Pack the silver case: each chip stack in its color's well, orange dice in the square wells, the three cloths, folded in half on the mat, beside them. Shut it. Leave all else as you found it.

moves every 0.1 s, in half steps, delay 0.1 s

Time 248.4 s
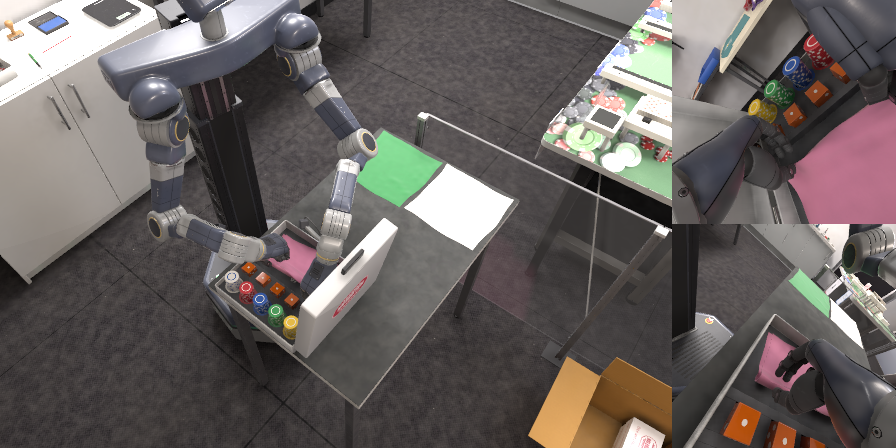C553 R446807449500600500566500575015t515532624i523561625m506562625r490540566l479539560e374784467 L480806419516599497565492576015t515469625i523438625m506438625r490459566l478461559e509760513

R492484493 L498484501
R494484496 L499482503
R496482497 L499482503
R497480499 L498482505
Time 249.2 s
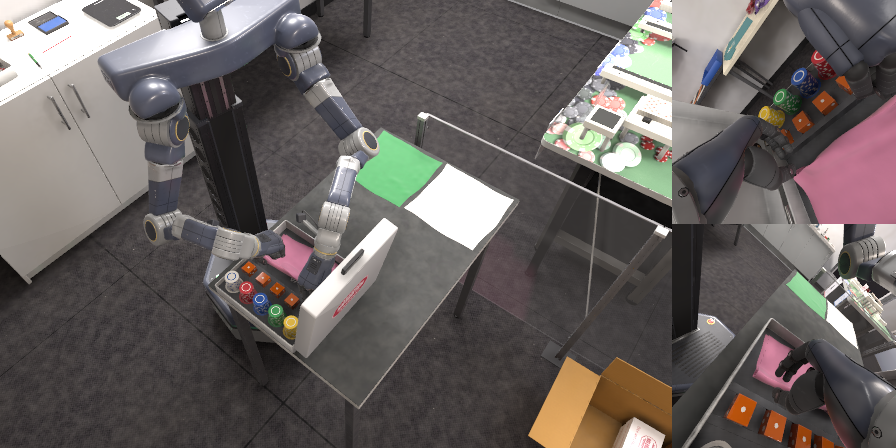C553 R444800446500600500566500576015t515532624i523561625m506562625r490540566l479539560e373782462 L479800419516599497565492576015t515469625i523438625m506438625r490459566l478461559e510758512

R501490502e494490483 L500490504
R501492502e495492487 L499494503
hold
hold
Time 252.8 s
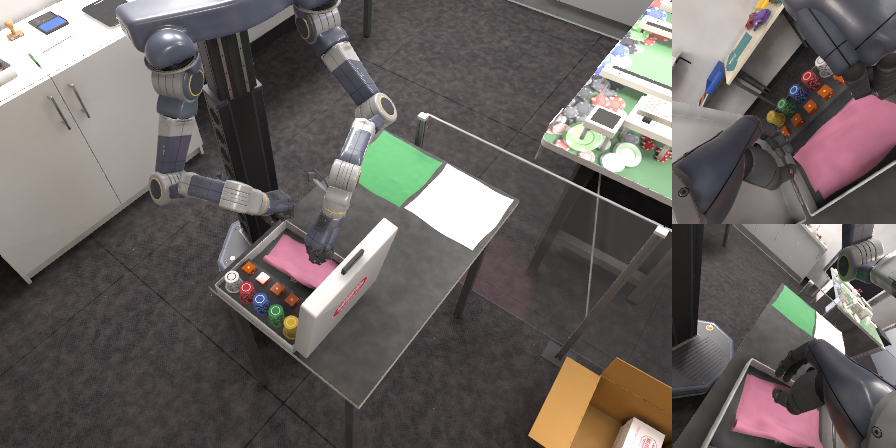C553 R452780465500600499570500571015t515532624i523561625m506562625r490540566l479539560e379762481 L485780436516599496569492572015t515468625i523438625m506438625r490459566l478461559e521740526

hold
R506500512t500499500i500502500m500501500 L506500512t500501500i500499500m500498500
R513502525t500496500i500505500m500504500 L514500522499500503500t500504500i500496500m500496500
R520502535500498500500i500504500 L521502532500498504500m500496500
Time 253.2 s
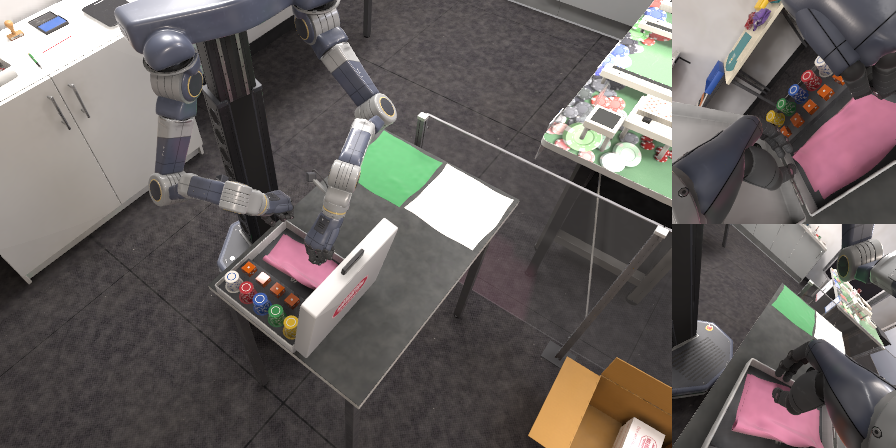C553 R452781465500600500570500571016t515531624i523562625m506562625r490540566l479539560e379762481 L485780436516599496569491572016t515469625i523438625m506437625r490459566l478461559e522740526

R525504539t500496500i500503500m500504500 L526504538500498504500i500496500m500497500
R526506541500498500500t500496500i500504500m500504500 L528506542t500504500i500496500m500496500
R525506544500498500500t500496500m500504500 L528506542499498503500
R525504544500498500500t500495500i500505500m500505500 L528506542500498504500t500506500i500495500m500494500
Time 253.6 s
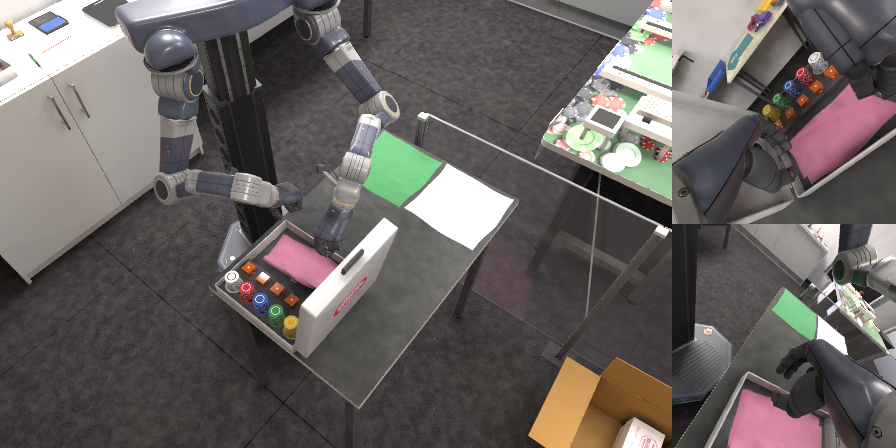C553 R457782474500600500569500572026t515526624i523568625m506568625r490540566l479539560e382764484 L491782444513599496568494573026t515474625i523433625m507433625r490459566l478461559e525745534

R525504544500498500500 L528506542500498504500t500503500i500497500m500497500
R525506544t500494500i500505500m500505500 L527506540500498504500t500506500i500494500m500494500
R525506544500498500500t500496500 L527506540502498504500t500503500i500497500m500497500
R526504543t500494500i500506500m500506500 L527504540502498504500t500507500i500494500m500494500e508512538
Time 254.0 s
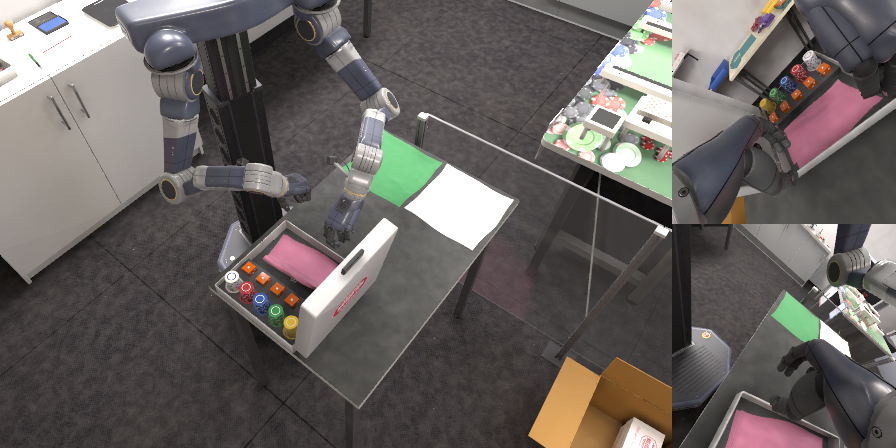C553 R463783483500600500568500573037t515521624i523573625m506573625r490540566l479539560e384766486 L497783453509599496567497574037t515479625i523427625m507427625r490459566l478461559e526750544

R526504541499498498500t500497500i500503500m500503500 L527504540500498504500t500503500i500497500m500498500e507512539
R525506544t500494500i500506500m500506500 L529506543500498504500t500507500i500494500m500494500
R527508549500498500500t500497500i500503500m500503500 L531508547502500504500t500503500i500497500m500497500
R536508558t500494500i500506500m500506500 L540510556502500504500t500507500i500494500m500493500
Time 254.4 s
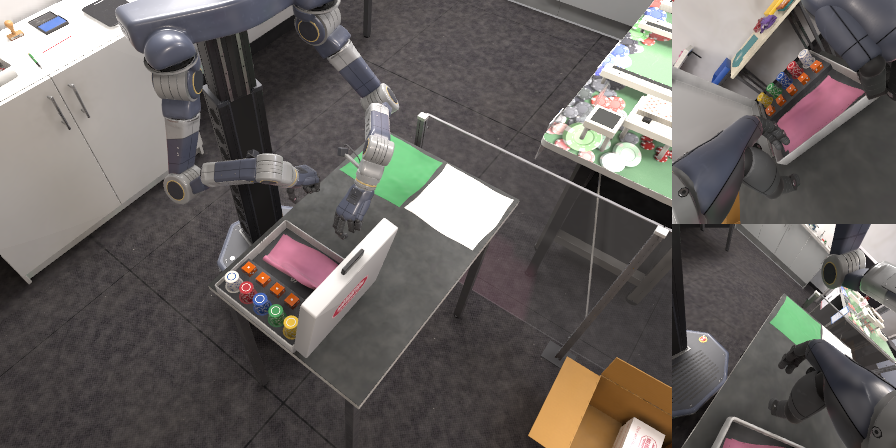C553 R469785493500600500567500574049t515515624i523579625m506579625r490540566l479539560e387767488 L503785462506600496566499575049t515485625i523421625m507421625r490459566l478461559e527754554

R545510565500498500500t500497500i500503500m500503500 L549512565500498504500t500503500i500497500m500497500
R551514573t501496500i500504500m500504500 L554514571500498504500t500504500i500496500m500496500
R555516575501498497500e538492478 L558514574
R556516574 L560516573503500501500
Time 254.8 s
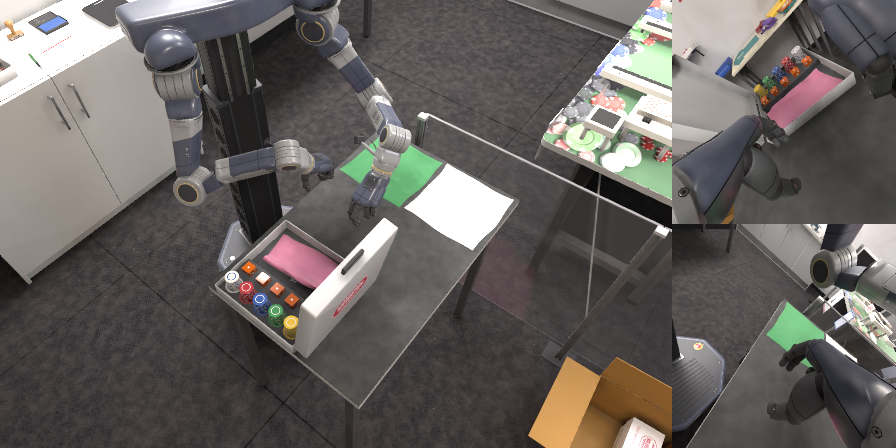C553 R480788508499600500566501575058t515511624i523583626m506584625r490540566l479539560e394766485 L515788477503600496565501576058t515489625i524417625m507417625r490459566l478461559e523759567

R556516574t500499500 L560516573e489506548
R556516574 L560516573503500501500
R558516574 L560516573501500502500
R558516574 L560516573502500504500
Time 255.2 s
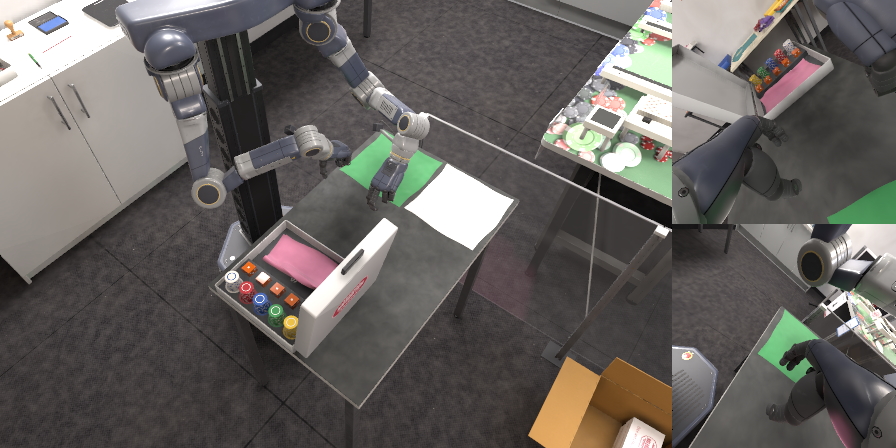C553 R492791524500600500565500576060t515510624i523584625m507584625r490540566l479539560e406763480 L528791493502600497565501576060t515490625i524416625m507416625r490459566l478461559e519761579

R555516573503502496500 L560516573
R557516572 L558514574
R557516572 L557514572503502501500e507490530
R556514574 L559516571e515486528
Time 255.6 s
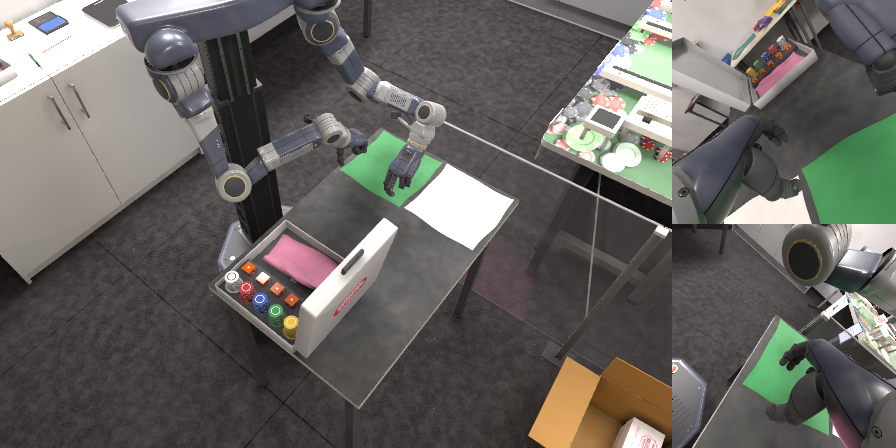C553 R506795541500600501565499576060t515509624i523584625m507584625r490540566l479539560e422759481 L542795510500600497565502576060t515490625i524416625m507416625r490459566l478461559e515762586

R558516574 L559516571501500502500
R554522571 L557522572
R551530564 L552530566503500501500
R535542545 L535542545503500501500
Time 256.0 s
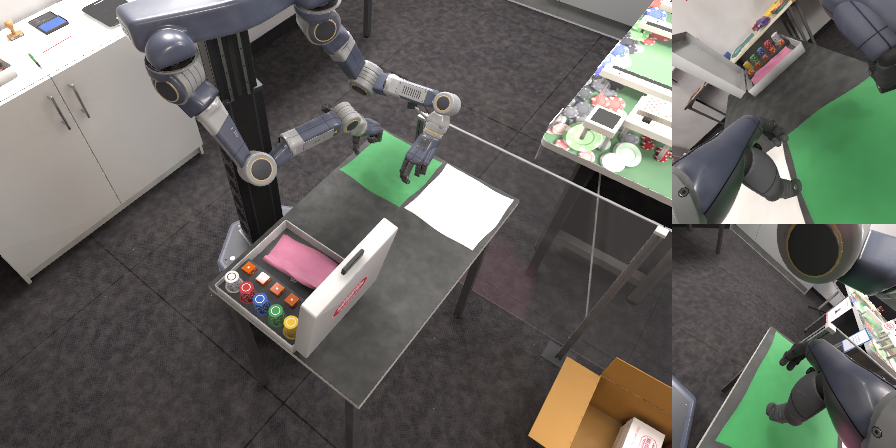C553 R518800558500600501565499576060t515509624i523584625m507584625r490540566l479539560e439753489 L555800526499600497566503575060t515490625i524416625m507416625r490459566l478461559e517760592

R518552522 L516550523
R505548506 L505546509
R499536498 L498534501
R496518497 L497518499
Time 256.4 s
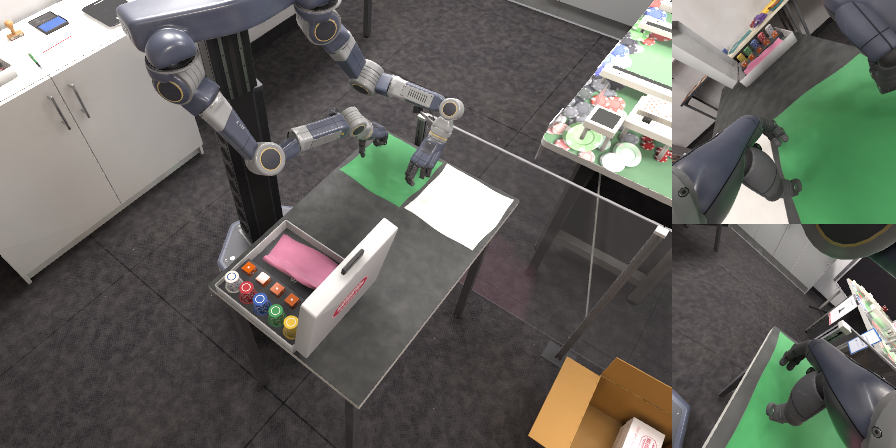C553 R522810563501600501566499575060t515509624i523584625m507584625r490540566l479539560e444752496 L559810531498600498566502575060t515490625i524416625m507416625r490459566l478461559e518759592

hold
hold
hold
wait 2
L495498498
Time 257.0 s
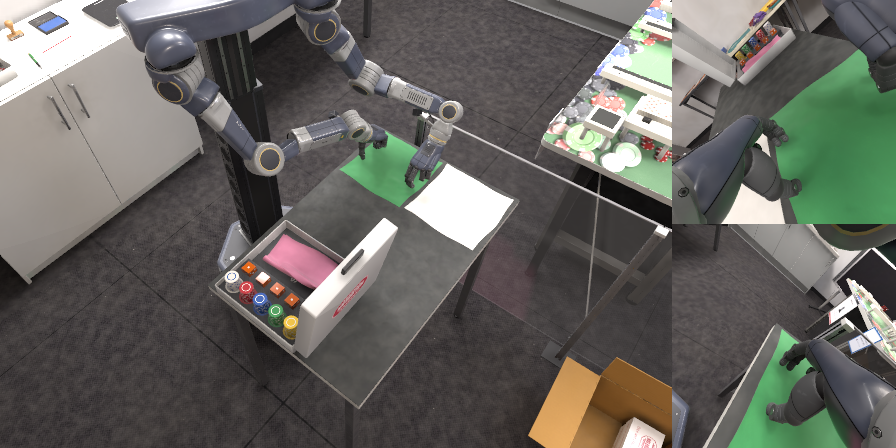C553 R522812562501600501566498575060t515509624i523584625m507584625r490540566l479539560e443753496 L559812531499600498566502575060t515490625i524416625m507416625r490459566l478461559e518759592

R497498499
hold
L498496501
hold
L498498501
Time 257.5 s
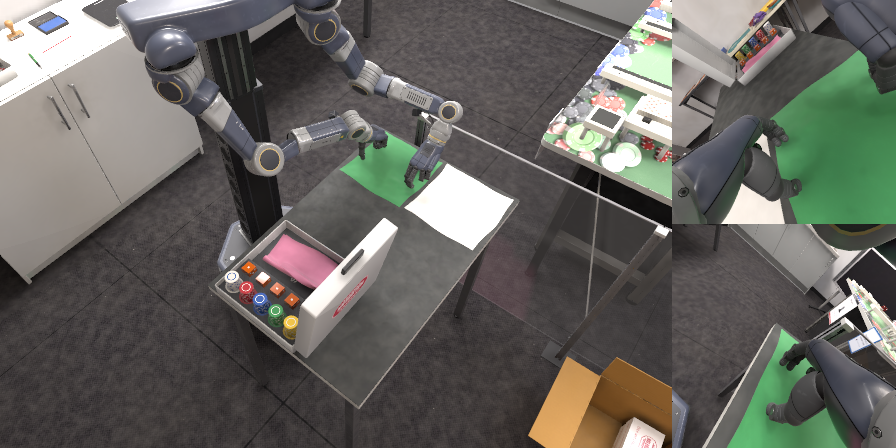C553 R522812562501600501566498575060t515509624i523584625m507584625r490540566l479539560e443753496 L559812531499600498566502575060t515490625i524416625m507416625r490459566l478461559e517760591

R498500501
R497502499 L497502499
R496504500 L497504499
R496504500 L496504502
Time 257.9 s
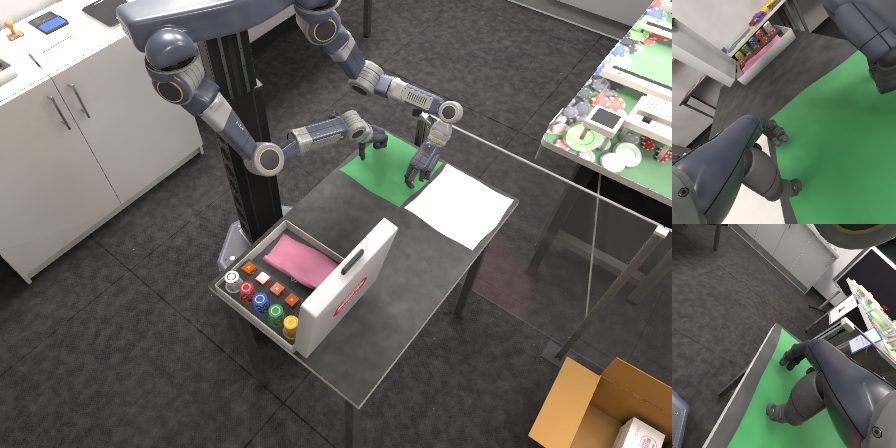C553 R522812562501600501566498575060t515509624i523584625m507584625r490540566l479539560e443753496 L559812530499600498566502575060t515490625i524416625m507416625r490459566l478461559e517759591

R498504501 L496504502
R498506501 L498504501
L498504501
R496504500e503496496 L498502501
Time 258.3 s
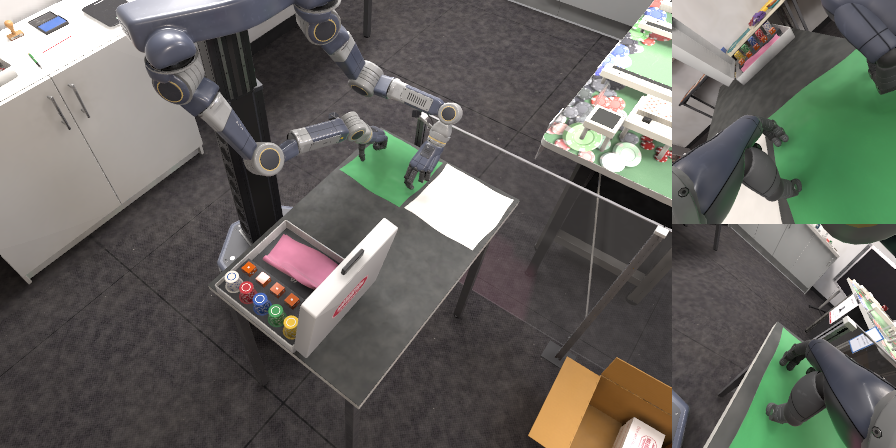C553 R522813562501600501566498575060t515509624i523584625m507584625r490540566l479539560e443753497 L559814531499600498566502575060t515490625i524416625m507416625r490459566l478461559e517760591

L497502499
R497506499
hold
L498502501
hold
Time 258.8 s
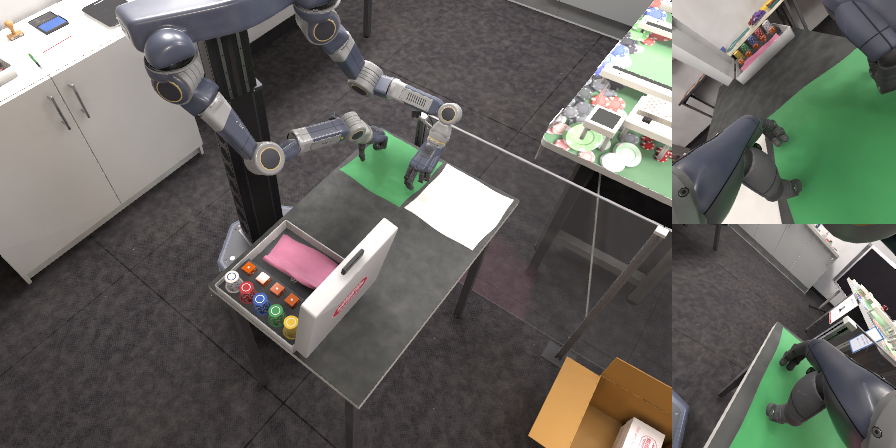C553 R522814562501600501566498575060t515509624i523584625m506584625r490540566l479539560e444752496 L559814530499600499566502575060t515491624i524416625m507416625r490459566l478461559e517760591

hold
Rt500504500i500499500m500499500 Lt500496500i500501500m500502500
Rt500508500i500497500m500496500r500500498l500500498 Lt501492500i500504500m500504500r500500498l501500498
Rt500511500i500496500r500500497l501500497 Lt501491500r500500497
Ri500496500m500495500 Li500503500l501500497
Rt501515499i500494500m500494499r500500497l501500497 Lt501488499i500504500m500504499r500500497
Rt501516499m500494499r500500497 Lt500490499r500500497l501500498
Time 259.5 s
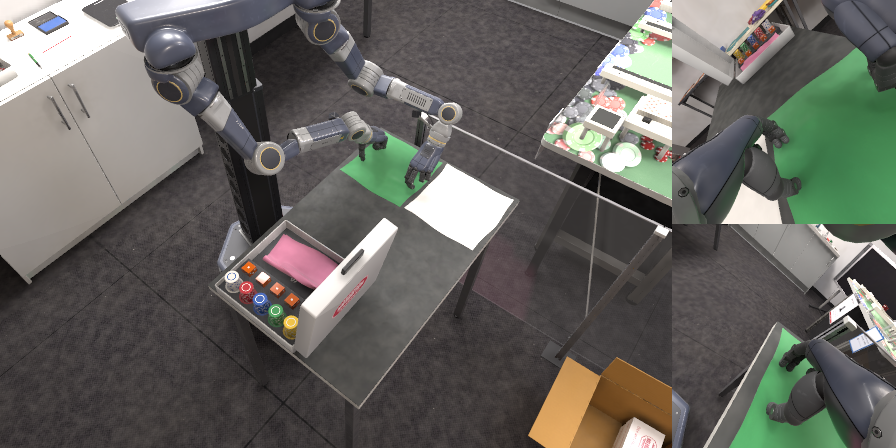C553 R522813562501600501566499575056t515510624i523581626m507582625r490540563l479539557e444752496 L559814531499600499566501576054t515488625i523420625m507419625r490459563l479461557e517760591

Rt501519498i500493499m500493499l500500497 Lt501486498i500505499m500506499l500500498
Rt501516498r500500497 Lt500502500i500499500m500499501r500500502l500500502
Rt500513498i500495499m500496499l500501498 Lt500502500i500499500m500499501r500500505l500500504
Rt500508499i500498500m500498500r500501497l500501498 Lt500504501
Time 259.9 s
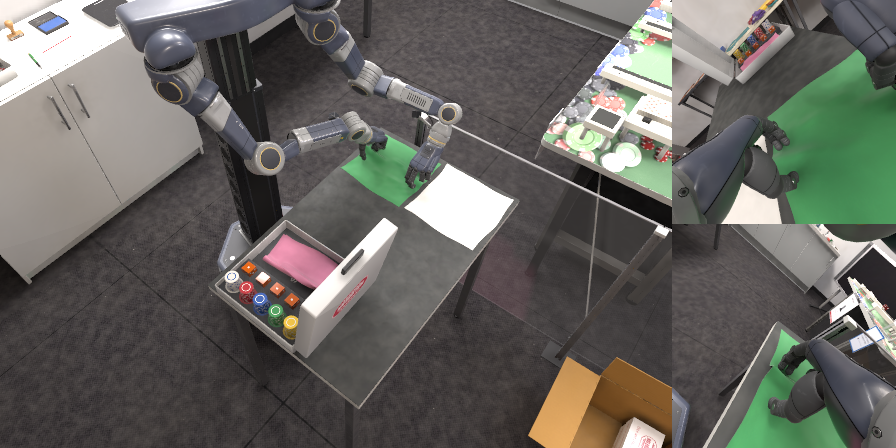C553 R522814562501600501566499575040t515519624i524574625m506574624r490540560l479539554e444752496 L559814531499600499566501575042t515481624i523424625m507424625r490460561l479461555e517760591

Lt500501501
Rt500503500i500500501m500501501r500500501l500500501 Lt500496500i500503500m500503500
Rt500500501i500502500m500503501r500499504l501498503 Lt500491499i500505500m500505499r500500497l500500498
Rt500497501i500503501m500503501r500500508l500499504 Lt500490499i500506500m500506499
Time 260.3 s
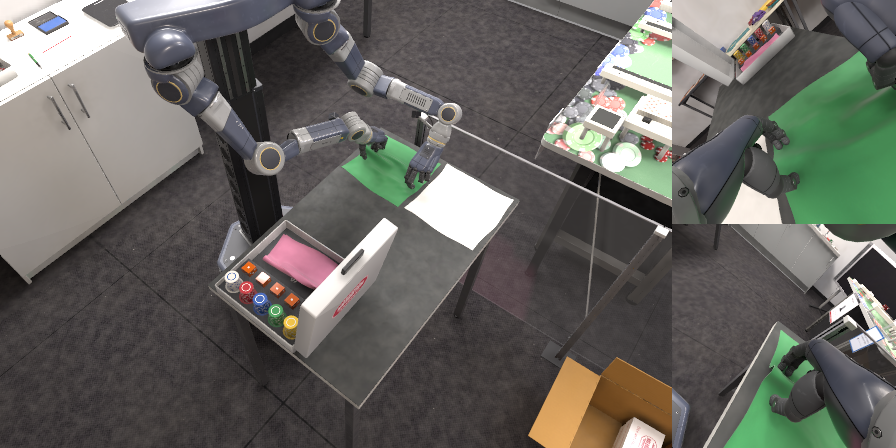C553 R522814562501600501566499575037t515521624i523573625m506572624r490540558l479540553e444752496 L559814530499600499566502575044t515482624i523423625m507423625r490460566l479461559e517760591

Rt500499500i500502500m500501500l500500503 Lt501490499i500505500m500505499l501500497
Rl500500502 Lr500500497
Rt500501500l500500503 Lt500493499i500502500m500502500l501500498
Rt501508500i500497500m500498500 Lt500496499r500500497l500500498
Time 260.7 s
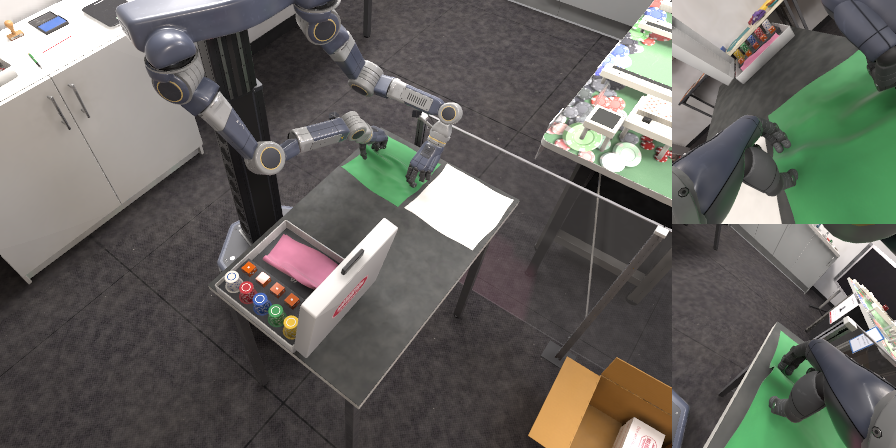C553 R522813563501600501566499575041t515518624i523575625m506574625r490540565l479539557e444752496 L559814531499600499565501576032t515476624i523429625m507429624r490460562l479461556e517760591

Rt501515498i500493499m500494499r500500497l500501499 Lt500498500r499499498
Rt502522495i499490498m499491498l501501497 Ll499499499
Rt502522494i499491498m499491497 Lt500499500r500499500l500499500
Rt501515496i499494499m500494499r500500497l501501498 Lt500499500m500500501r500500502l500500501
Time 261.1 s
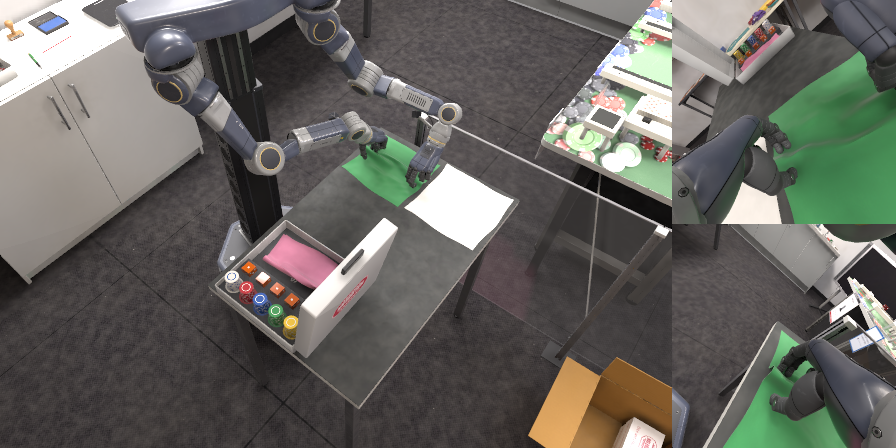C553 R522814562501600501566499575027t515527623i523568624m506569624r490540564l479539557e444752496 L559814531499600499566502575030t515475624i523431625m507430624r490459560l479460554e517760591

Rt500501500i500497500m500498500l500500498 Lt500501500i500499500r500501504l500500502
Rt499494503i500499501m500501502r500500497l500500498 Lt500503501m500499501r500501505
Rt499493503i501500501r500500497l500500498 Lr500500505l500500502
Rt499494503l500501498 Lr500500502
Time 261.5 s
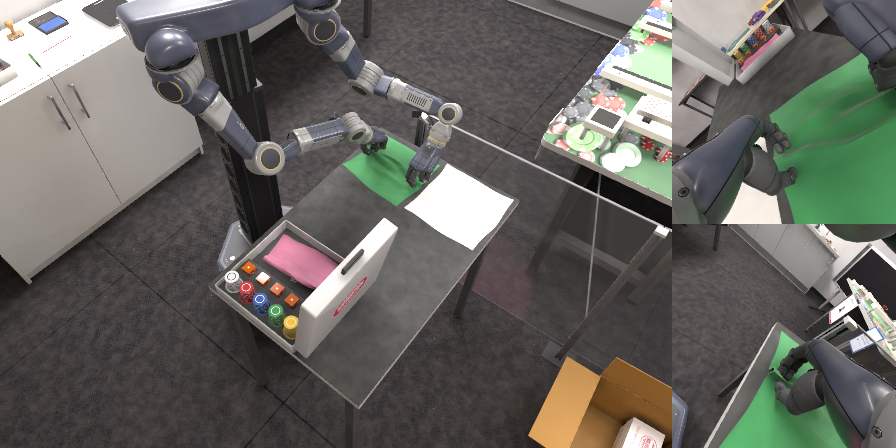C553 R522814562501600502566498575011t516538621i523565624m506564623r490540561l479540554e443752496 L559814531499600499566502575030t515475624i523430625m507430625r490460563l478460556e517760591

Rt499488502i501506501m501505501r500500504l500499503 Lt500503500r500500501l500500502
Rt499488502i501507501m501506501l500499504
Rt499486502i501508501 Lt499503500
Rt499487502i501507501r500500502l500500502 Lt499504501l501500501
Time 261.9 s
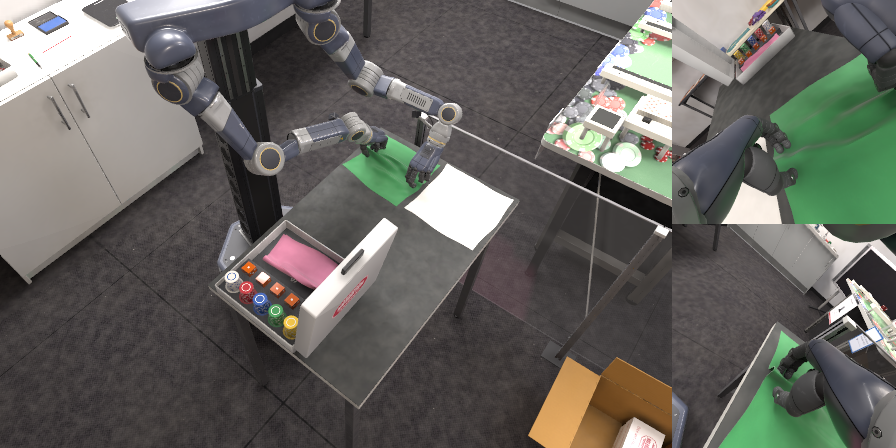C553 R522814562501600502566498575022t515531623i523567625m506568625r491540562l479539556e443752496 L559814530499600499566502575031t515475624i523430625m507430625r490460566l478460558e517760591

Rt500487502i500505501r500500502l500500502
Rt500488501
Rt500488501r499500502l500500502 Ll500501501
Rt500489501i500501500 Lt499505501
